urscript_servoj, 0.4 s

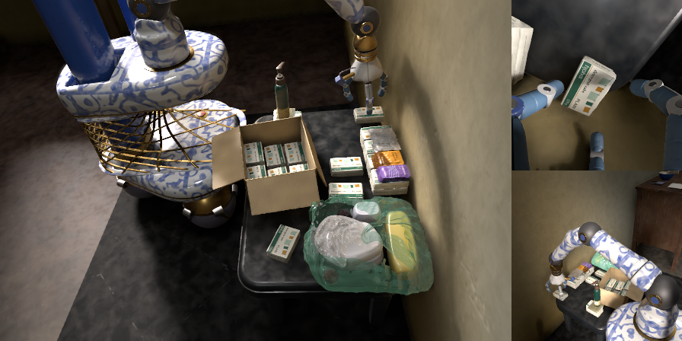R joints 8 64 4 74 -4 37 -91, 642 -58 58, 9 1 -100, 4 100 1, 88, tips 0 -52 146, 45 26 146, -45 26 147. Torso joints 184. Base. Camera 414 -1022 777, -11 70 -71, 99 2 -13
servoj([0.1459, 1.1241, 0.0658, 1.2850, -0.0711, 0.6458, -1.5929])
rq_move(98)
set_thumb([0.000, -0.052, 0.146])
set_index([0.045, 0.026, 0.146])
set_middle([-0.045, 0.026, 0.147])
set_torso([0.184])
set_base([0.000, 0.000, 0.0000])

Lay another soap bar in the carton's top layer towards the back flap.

servoj([0.1479, 1.2081, 0.0697, 1.2205, -0.0801, 0.6285, -1.6037])
rq_move(109)
set_thumb([0.000, -0.046, 0.146])
set_index([0.040, 0.024, 0.146])
set_middle([-0.040, 0.023, 0.147])
set_base([0.000, 0.000, -0.0001])
